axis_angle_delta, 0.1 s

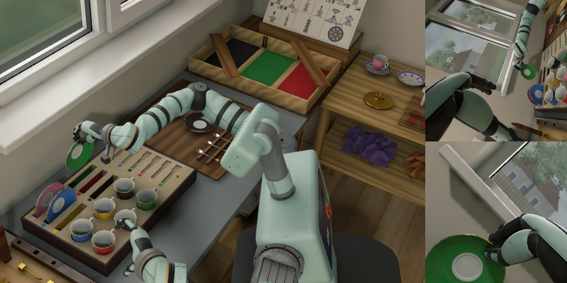R 747 -162 197, 56 -20 -80, 74 -30 60, 0, tips 14 34 104, 21 44 104, 7 43 105. L 471 312 329, 58 -26 -77, -31 81 -50, 81, tips 13 10 103, 18 -89 104, 3 -90 105. Camera 241 1026 1259, 7 -77 -64, -99 -15 7

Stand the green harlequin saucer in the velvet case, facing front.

right position: 0.4 0.3 -1.9; rotation: -0.43 -0.85 -0.31 1.5; thumb: 0.2 2.4 -1.2; index: -0.3 -0.9 -0.4; middle: -0.3 -1.0 -0.6
left position: 0.0 -0.1 0.0; rotation: 0.75 -0.36 -0.56 0.1; thumb: 0.0 0.0 0.0; index: 0.0 0.0 0.0; middle: 0.0 0.0 0.0
